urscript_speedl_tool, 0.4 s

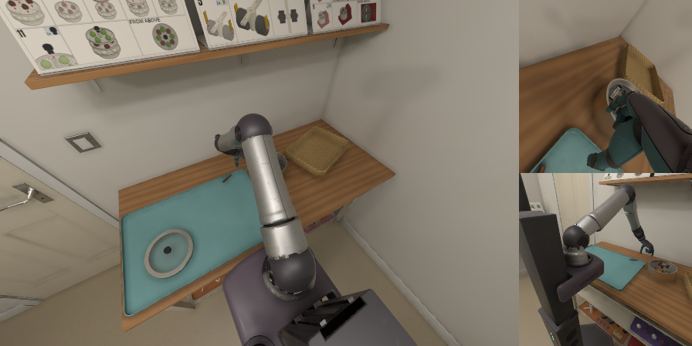R -90 728 695, 0 100 0, 76 0 65, 54, tips 15 0 124, 15 94 125, 6 44 74, -10 40 66, -21 39 60. Base. Camera 1705, 0 77 64, 100 0 0

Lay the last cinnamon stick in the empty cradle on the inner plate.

speedl(in_tool([0.071, -0.184, 0.093, -0.01, -0.01, -0.39]), a=5)
rq_move(111)
set_thumb([0.000, 0.000, 0.000])
set_index([0.000, 0.000, 0.000])
set_middle([0.000, 0.000, 0.000])
set_ring([0.000, 0.000, 0.000])
set_little([0.000, 0.000, 0.000])
set_base([0.000, 0.000, 0.000])
